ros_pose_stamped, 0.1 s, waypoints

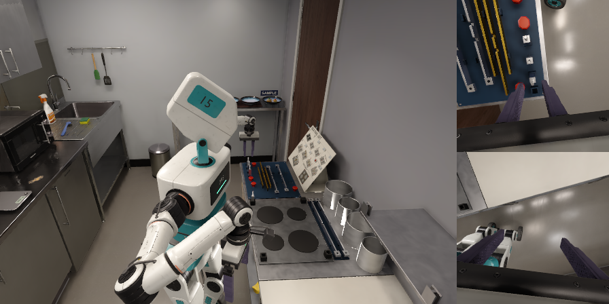R 329 -330 310, 0 0 -100, 0 -100 0, 128. L 38 769 115, 0 0 -100, -92 -40 0, 40. Base. Camera 506 -867 1046, -31 82 -47, 94 35 -1
right_pose: {position: {x: 0.3294, y: -0.3301, z: 0.3104}, orientation: {x: -1.000, y: 0.000, z: 0.000, w: 0.001}}
right_gripper: {position: 0.1280}
left_pose: {position: {x: 0.0382, y: 0.7686, z: 0.1146}, orientation: {x: 0.837, y: -0.548, z: -0.003, w: 0.000}}
left_gripper: {position: 0.0399}
base: {forward: 0.0000, left: 0.0000, turn_left: 0.000}

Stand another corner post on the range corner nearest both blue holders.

right_pose: {position: {x: 0.3291, y: -0.3307, z: 0.3107}, orientation: {x: -1.000, y: 0.000, z: 0.000, w: 0.001}}
left_pose: {position: {x: 0.0385, y: 0.7676, z: 0.0986}, orientation: {x: 0.837, y: -0.548, z: -0.002, w: 0.000}}
